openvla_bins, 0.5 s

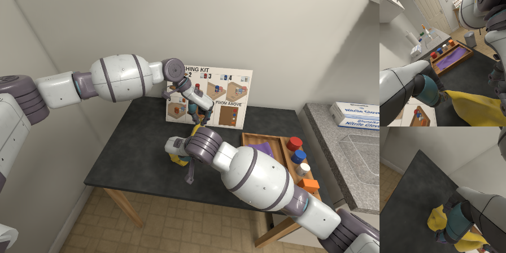R -30 122 716, 18 42 89, -86 -38 35, 36, tips 21 19 153, 22 97 155, 9 54 93. L 46 -21 752, 1 69 72, -99 -11 12, 0, tips 22 -48 153, 25 -69 155, 9 -56 79. Base. Head 14 47. Camera 685, 0 -68 -73

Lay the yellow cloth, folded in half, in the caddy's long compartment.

126 128 132 131 131 131 75 128 129 128 128 128 128 128 128 128 128 128 128 128 128 128 1 128 128 128 128 128 128 128 128 128 128 128 128 128 128
